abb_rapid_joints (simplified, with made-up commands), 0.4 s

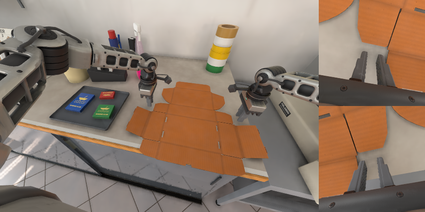R joints 84 36 -100 68 -89 76 -59, 546 -246 32, 0 0 -100, 100 3 0, 22. L joints 94 26 -117 72 -78 67 -46, 536 174 32, 0 0 -100, -100 -2 0, 19. Torso joints 485. Base. Head 14 46. Camera 118 20 459, 68 17 -72, 25 -97 0
T_ROB_R: MoveAbsJ [84.4,35.8,-100.0,68.4,-89.3,76.2,-58.8], v10, fine, tool0;
T_ROB_R: g_MoveTo 21.6;
T_ROB_L: MoveAbsJ [94.1,26.3,-117.4,71.7,-77.8,67.2,-46.5], v10, fine, tool0;
T_ROB_L: g_MoveTo 18.8;
Set_torso [484.8];
Set_base [0.0,0.0,0.0];
Set_head [14.3,45.7];

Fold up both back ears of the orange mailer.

T_ROB_R: MoveAbsJ [83.1,34.8,-100.4,67.3,-90.2,74.9,-59.0], v40, fine, tool0;
T_ROB_L: MoveAbsJ [92.7,25.7,-117.8,71.3,-78.6,66.0,-45.5], v40, fine, tool0;
